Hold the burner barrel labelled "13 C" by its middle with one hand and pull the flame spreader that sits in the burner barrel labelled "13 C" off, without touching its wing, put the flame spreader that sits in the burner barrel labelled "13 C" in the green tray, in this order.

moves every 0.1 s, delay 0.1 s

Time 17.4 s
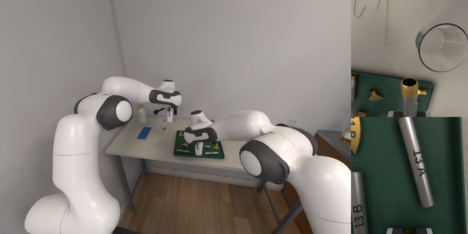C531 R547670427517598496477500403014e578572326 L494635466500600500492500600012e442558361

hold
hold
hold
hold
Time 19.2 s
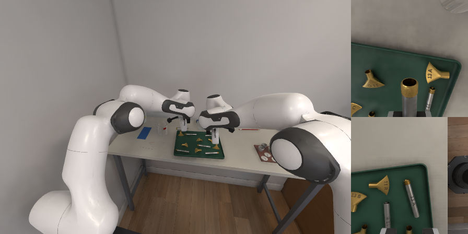C531 R569642423517598496478500403026e589554314 L518651461500600500492500600012e452567366

R499500500500500500500 L510536498501500499500
R500499500 L505528499
L501520499
L501515499
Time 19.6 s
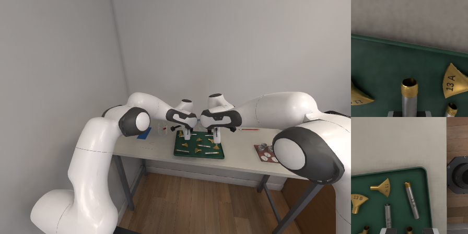C531 R569641422517598496478500403026e590554313 L523665460500600500492500600012e455574370

L501509500
L500504500500500500514
hold
hold
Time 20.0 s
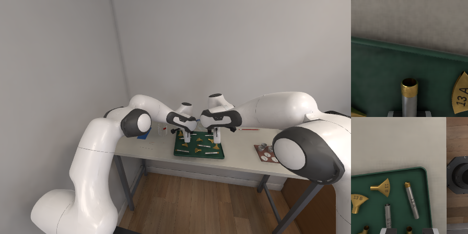C531 R569641422517598496478500403026e590554313 L523671460500600500492500600012e456575371

hold
hold
hold
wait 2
L500493500
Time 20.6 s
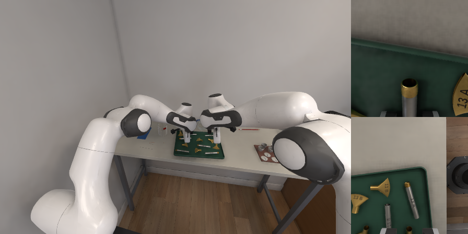C531 R569641422517598496478500403026e590554313 L523671459500600500492500600026e455575371

L500484500
L500471500
L501463500
L500459500
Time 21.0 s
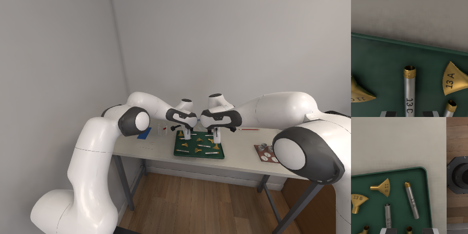C531 R569641422517598496478500403026e590554313 L523662459501600500492500600026e455572369

L500461500
L499467501
L500474500
L500486500
